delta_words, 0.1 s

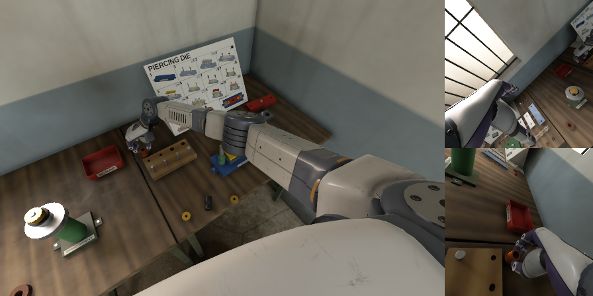R -314 618 457, 0 100 1, -100 0 -8, 15, tips 15 32 124, 24 65 125, 6 58 125, -10 40 62, -21 39 56. L -595 133 -3, 0 100 0, 41 0 -91, 96, tips 15 12 123, 21 -106 124, 4 -106 125, -13 -107 122, -28 -104 102. Base. Head -24 53. Camera 1512, 0 80 60, 100 0 0

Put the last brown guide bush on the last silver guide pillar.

R right 2 up 54 near 1 tipaway 0 close 15t501504499i500497499m500499499r500501499l500500499 L right 1
